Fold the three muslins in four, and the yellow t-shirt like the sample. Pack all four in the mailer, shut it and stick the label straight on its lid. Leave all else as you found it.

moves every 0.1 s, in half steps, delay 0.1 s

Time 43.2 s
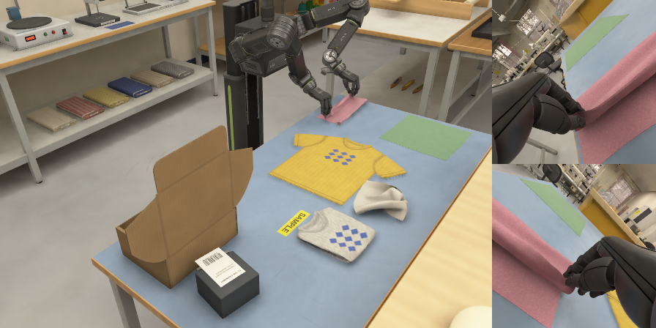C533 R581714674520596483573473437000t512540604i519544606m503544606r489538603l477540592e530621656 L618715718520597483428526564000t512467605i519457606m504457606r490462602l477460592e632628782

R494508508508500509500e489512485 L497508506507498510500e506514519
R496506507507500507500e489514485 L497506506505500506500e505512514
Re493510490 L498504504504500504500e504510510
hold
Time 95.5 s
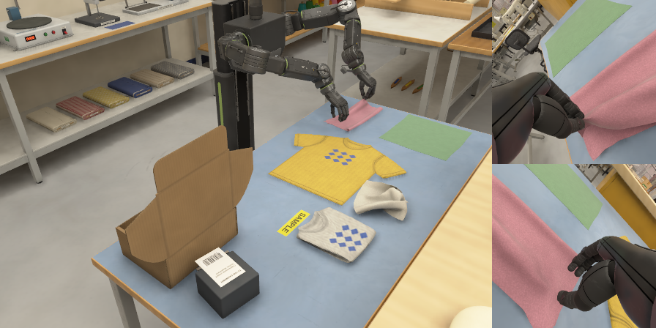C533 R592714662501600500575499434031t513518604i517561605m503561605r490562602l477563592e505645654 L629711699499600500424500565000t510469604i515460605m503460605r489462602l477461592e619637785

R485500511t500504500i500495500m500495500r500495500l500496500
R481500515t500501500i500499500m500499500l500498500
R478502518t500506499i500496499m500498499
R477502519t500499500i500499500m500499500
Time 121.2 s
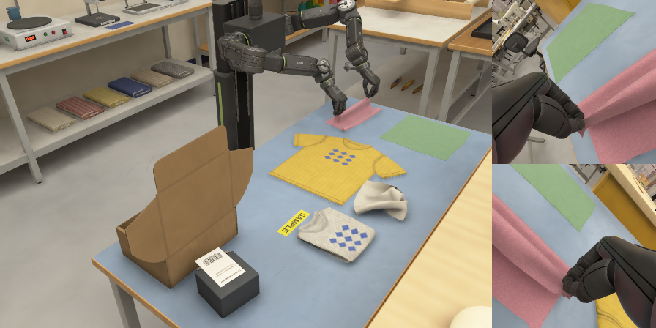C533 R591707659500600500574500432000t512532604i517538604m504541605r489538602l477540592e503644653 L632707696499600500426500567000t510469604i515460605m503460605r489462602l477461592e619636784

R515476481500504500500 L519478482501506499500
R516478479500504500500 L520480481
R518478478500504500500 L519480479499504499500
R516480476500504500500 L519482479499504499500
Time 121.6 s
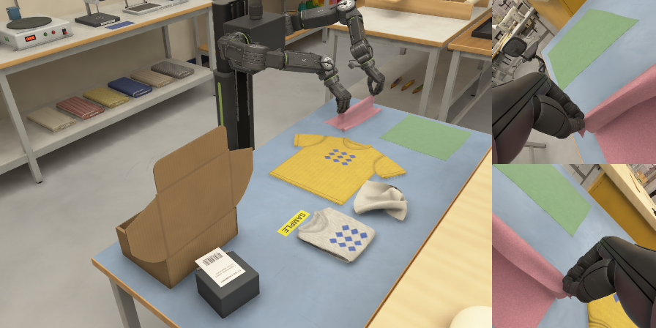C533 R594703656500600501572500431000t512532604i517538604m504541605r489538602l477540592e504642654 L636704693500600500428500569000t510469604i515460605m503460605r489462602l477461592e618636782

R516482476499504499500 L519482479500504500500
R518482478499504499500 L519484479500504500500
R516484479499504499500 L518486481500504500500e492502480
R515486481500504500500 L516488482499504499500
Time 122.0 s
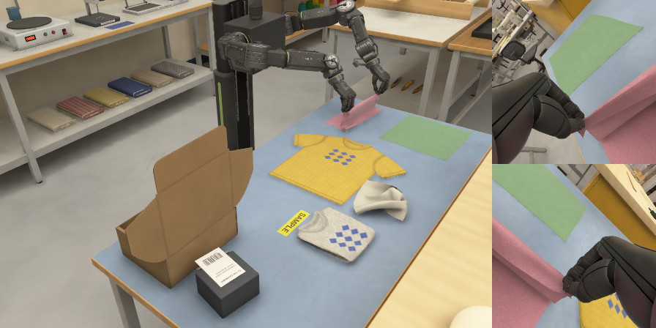C533 R597700652500600501571500429000t512532604i517538604m504541605r489538602l477540592e507641655 L639701689500600500430500571000t510469604i515460605m503460605r489462602l477461592e617637779

R512488483500504500500 L515488486
R509492489 L510492490499502499500
R504494493 L504494496
hold
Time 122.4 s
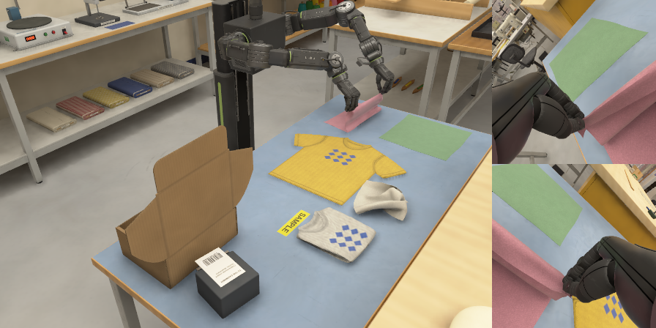C533 R600698648500600501569501427000t512532604i517538604m504541605r489538602l477540592e509641656 L643699685500600500431500573000t510469604i515460605m503460605r489462602l477461592e616637776

hold
hold
hold
hold
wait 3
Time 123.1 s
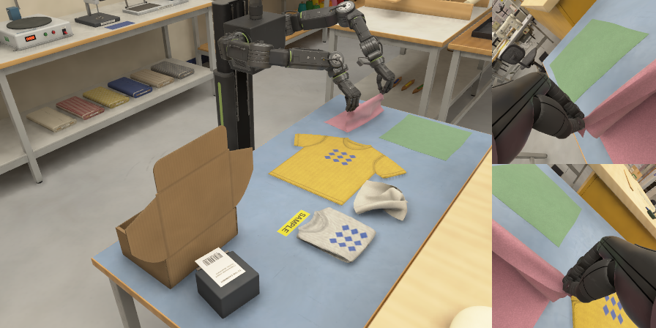C533 R601697647501600501569500427000t512532604i517538604m504541605r489538602l477540592e509641656 L643699685500600500431500573000t510469604i515460605m503460605r489462602l477461592e616637776

hold
R496502504 L498502504
R493506507497500500500 L496506507
R490512512 L491510511
R488516514 L487514512499500499500
R485518516497500497500 L484516515497502497500
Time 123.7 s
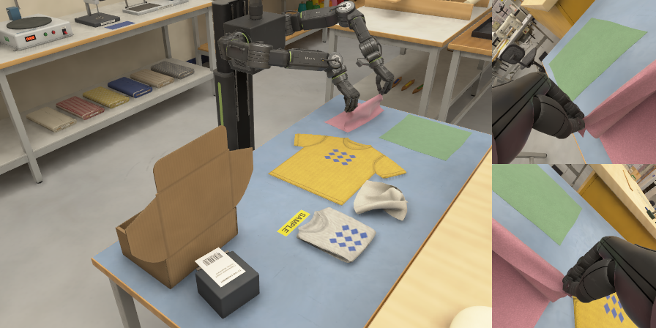C533 R600699649501600500569499427000t512532604i517538604m504541605r489538602l477540592e509642656 L642700686500600500431501573000t510469604i515460605m503460605r489462602l477461592e616637776

R484518518e494502497 L485518516
R482520519497500497500 L484520518497500500500
R482520519496502498500 L484520518497500500500
R482522519496502498500 L484520518497500497500
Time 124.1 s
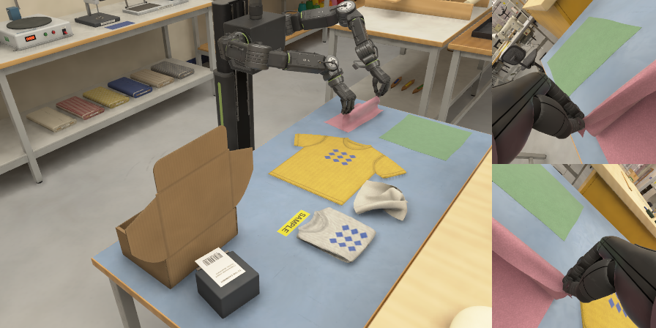C533 R597703652502600498568497427000t512532604i517538604m504541605r489538602l477540592e507642655 L640704689502600498432503573000t510469604i515460605m503460605r489462602l477461592e617637779

R484520518 L484518518497500497500
R484520518497500497500 L482518519497500497500
R482520519 L482520519e503502509
R482522519497500497500 L482520519499500499500
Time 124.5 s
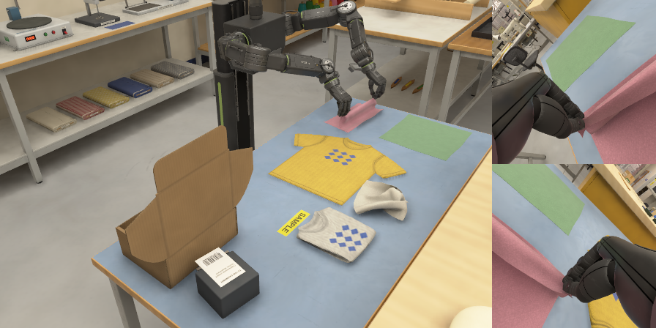C533 R594707655504600496568494427000t512532604i517538604m504541605r489538602l477540592e506644654 L637707691503600496432505573000t510469604i515460605m503460605r489462602l477461592e619638782

R482522519 L482520519499500499500
R482522519 L482520519499500499500
R482520519499500499500 L482520519499500499500
R482520519e499504499 L482520519499500499500
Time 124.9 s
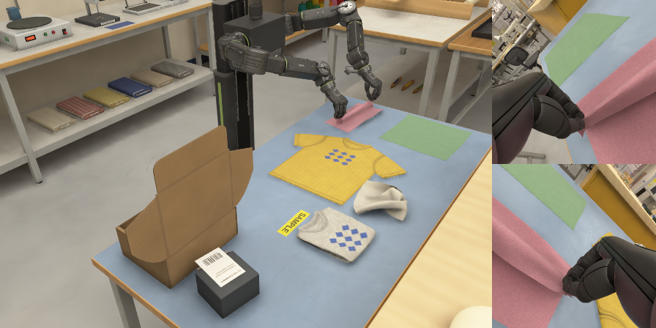C533 R592711658505600495568493427000t512532604i517538604m504541605r489538602l477540592e505646653 L634711695504600495432506573000t510469604i515460605m503460605r489462602l477461592e619639784

R481520518499500499500 L482518519499500499500
R482518516497500500500 L484516518
R484516515 L485516516499500499500
R487514512499500499500 L488514514
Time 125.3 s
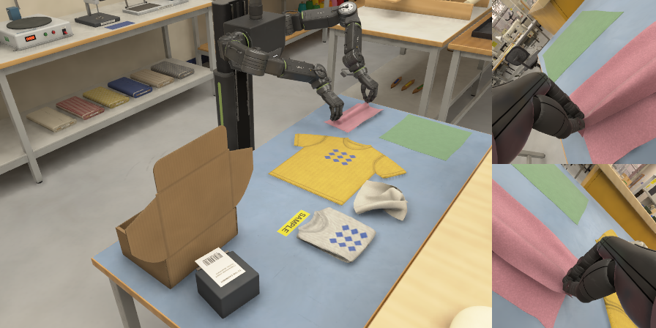C533 R589714661506600494568492427000t512532604i517538604m504541605r489538602l477540592e504647653 L631714697505600494432508573000t510469604i515460605m503460605r489462602l477461592e620640786

R490510510 L490510512499500499500
L493506507
hold
R499500501
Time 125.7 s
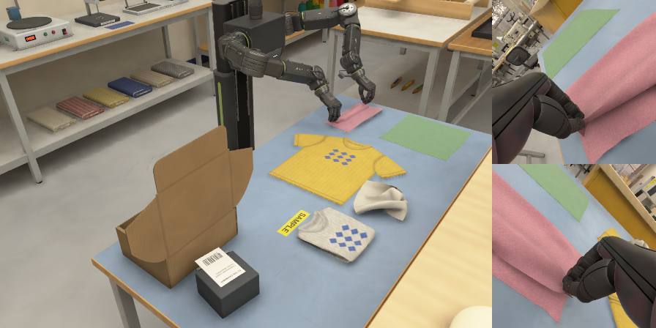C533 R587716662506600493568491427000t512532604i517538604m504542605r489538602l477540592e504648653 L630716699506600494432509573000t510469604i515460605m503460605r489462602l477461592e621642787

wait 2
R497498503 L496498504
R494500505 L494498505
R491500508 L491500508
R490500512 L488500511
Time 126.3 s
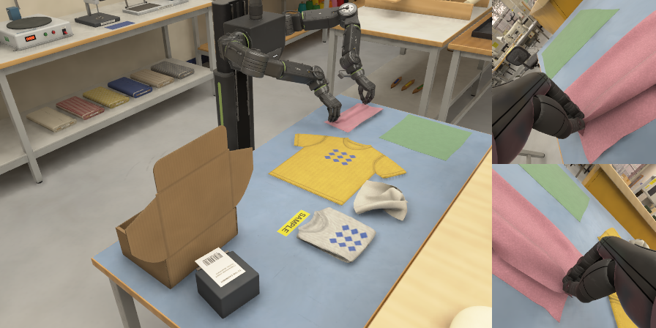C533 R587717662506600493568491427000t512532604i517538604m504542605r489538602l477540592e503648653 L629717699506600494432509573000t510469604i515460605m503460605r489462602l477461592e621642788

R488500514 L487502512
R488502514 L487500515
R487502512 L485500514
R487502512 L484500515
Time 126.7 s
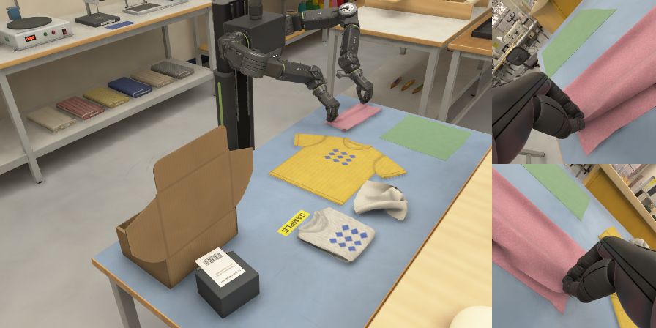C533 R585717665506600493568491427000t512532604i517538604m504542605r489538602l477540592e503648652 L627717701506600494432509573000t510469604i515460605m503460605r489462602l477461592e621642789

R488500514 L485502514e500496503
R488502514501498501500 L487502512
R491500511 L490500510
R493500507 L491500508
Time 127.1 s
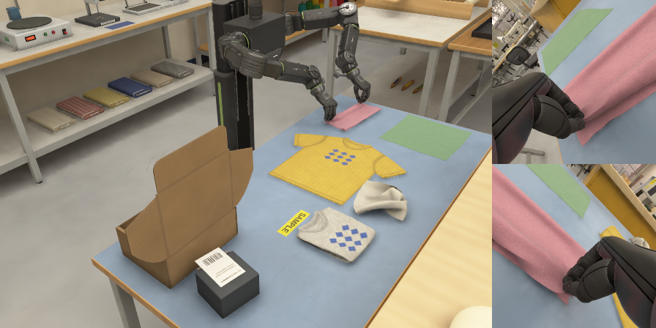C533 R584717667506600493568491427000t512532604i517538604m504541605r489538602l477540592e502649652 L625717704506600493432509573000t510469604i515460605m503460605r489462602l477461592e621642790

R494500505 L494500505
hold
hold
hold
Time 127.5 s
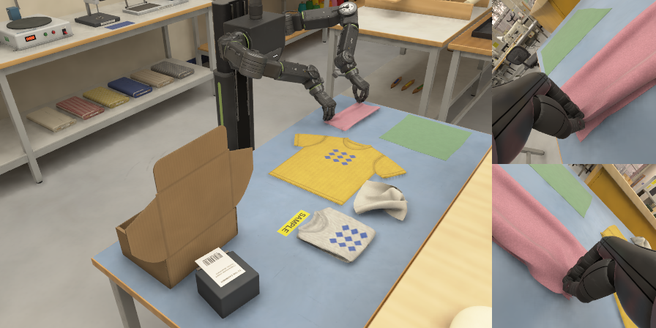C533 R583718668506600494568492427000t512532604i517538604m504541605r489538602l477540592e502649652 L624718705506600494432509573000t510469604i515460605m503460605r489462602l477461592e622642791

R503494497 L501494499
R506488495 L506488495501500501500
R510482490 L510482490
R513478488501500501500 L513480488
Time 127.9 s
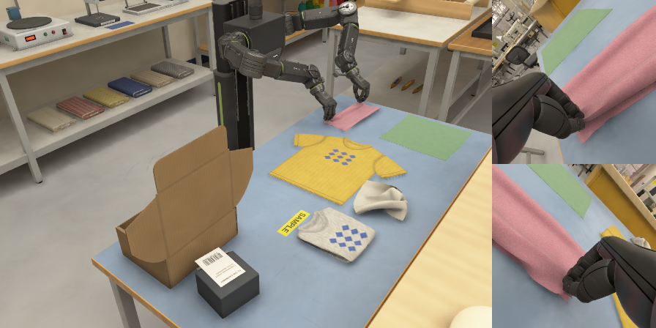C533 R583717667506600494568492427000t512532604i517538604m504541605r489538602l477540592e502649652 L625716704505600494432508573000t510469604i515460605m503460605r489462602l477461592e621641791

R516474482e507482504 L516476485501500501500
R518470481501500501500 L519472482
R519470479501500501500 L519472479501502501500
R520470481501500501500 L519472479503500503500
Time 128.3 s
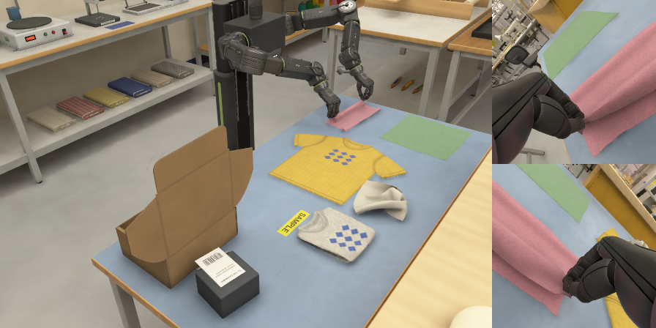C533 R586713664505600495568493427000t512532604i517538604m504541605r489538602l477540592e503646653 L627713701504600495432507573000t510469604i515460605m503460605r489462602l477461592e621639789

R522472479501500501500 L519472479
R522472479501500501500 L519474479501500501500e492486480
R521472478501500501500 L522474479501500501500
R521474478501500501500 L522476479
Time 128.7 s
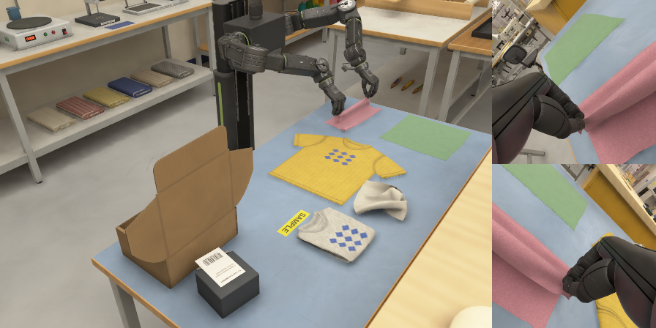C533 R591707660503600496568495427000t512532604i517538604m504541605r489538602l477540592e504644653 L632708697503600496432504573000t510469604i515460605m503460605r489462602l477461592e620637787

R521476475503502500500 L522478477501500501500
R522476477503500500500 L522478477501500501500
R523478475501500501500 L523480475
R523478475 L521480475501500501500
